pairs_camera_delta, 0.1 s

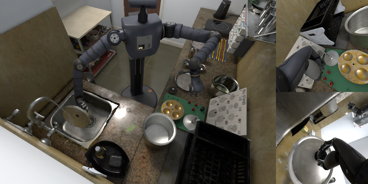R -440 164 1020, -16 49 -86, 98 0 -18, 30, tips 15 27 124, 24 70 125, 6 74 125, -10 43 56, -22 42 51. L 373 19 959, -1 59 81, -34 -76 55, 0, tips 21 -44 80, 17 -47 124, 6 -44 75, -10 -40 66, -22 -39 60. Base. Camera 1028, 1 -59 -81

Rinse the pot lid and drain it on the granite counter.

R: position x=-4 y=+0 z=+0 rotation rx=+0.1 ry=-0.4 rz=+0.3 grip=-15 thumb thumb_x=+2 thumb_y=+28 thumb_z=-10 index index_x=-2 index_y=-16 index_z=-4 middle middle_x=+0 middle_y=-14 middle_z=-4 ring ring_x=+0 ring_y=+0 ring_z=+0 little little_x=+0 little_y=+0 little_z=+0 | L: position x=+0 y=+0 z=+0 thumb thumb_x=+0 thumb_y=+0 thumb_z=+0 index index_x=+0 index_y=-1 index_z=+1 middle middle_x=+0 middle_y=+0 middle_z=-1 ring ring_x=+0 ring_y=+0 ring_z=+0 little little_x=+0 little_y=+0 little_z=+0 | base forward=+0 left=+0 turn_left=+0.0
